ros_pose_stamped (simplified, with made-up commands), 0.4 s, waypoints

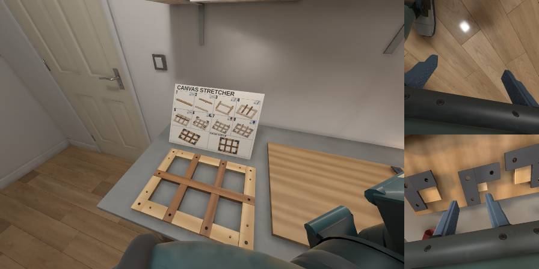R -44 -789 909, 0 0 -100, 79 -61 0, 45. L 21 369 402, 1 -1 -100, -1 100 -1, 110. Base. Head -20 39. Camera 110 -29 1342, 73 -27 -63, -34 -94 0
right_pose: {position: {x: -0.0435, y: -0.7890, z: 0.9089}, orientation: {x: -0.898, y: -0.441, z: -0.001, w: 0.002}}
right_gripper: {position: 0.0453}
left_pose: {position: {x: 0.0210, y: 0.3689, z: 0.4022}, orientation: {x: -0.005, y: 1.000, z: -0.004, w: 0.004}}
left_gripper: {position: 0.1100}
base: {forward: 0.0000, left: 0.0000, turn_left: 0.000}
head: {pan: -0.350, tilt: 0.685}

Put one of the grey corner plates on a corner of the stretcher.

right_pose: {position: {x: -0.0438, y: -0.7909, z: 0.9063}, orientation: {x: -0.898, y: -0.441, z: 0.003, w: 0.002}}
left_pose: {position: {x: 0.0209, y: 0.3691, z: 0.4022}, orientation: {x: -0.005, y: 1.000, z: -0.004, w: 0.003}}
base: {forward: -0.0001, left: 0.0001, turn_left: 0.000}
head: {pan: -0.347, tilt: 0.686}
